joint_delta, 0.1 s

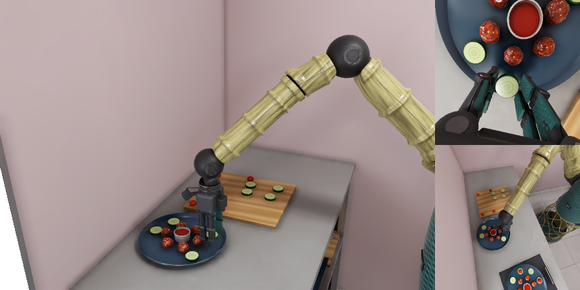R joints 137 -1 23 91 -20 -50 37, 787 -11 865, -1 0 -100, -10 -99 0, 38. Torso joints 481. Base. Camera 384 1049 1659, 31 -86 -41, -94 -33 -1

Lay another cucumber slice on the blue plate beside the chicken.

R489497497496499508500498
